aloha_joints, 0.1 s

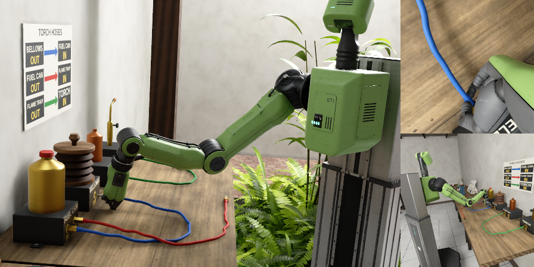R joints 39 21 68 -97 -80, 573 -432 26, -11 -79 -61, 40 52 -75, 0, tips 18 35 106, 18 57 108, 7 45 63, -10 43 56. Torso joints 667. Base. Camera 1266 889 558, -60 -77 -21, -79 60 6
[0.682, 0.365, 1.195, -1.686, -1.403, 0.00, 0.018, 0.035, 0.106, 0.018, 0.057, 0.108, 0.007, 0.045, 0.063, -0.010, 0.043, 0.056, 0.667, 0.000, 0.000, 0.000]

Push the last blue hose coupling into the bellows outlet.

[0.699, 0.365, 1.166, -1.672, -1.410, 0.00, 0.018, 0.042, 0.103, 0.020, 0.050, 0.105, 0.007, 0.045, 0.063, -0.010, 0.042, 0.056, 0.667, 0.000, 0.000, 0.000]
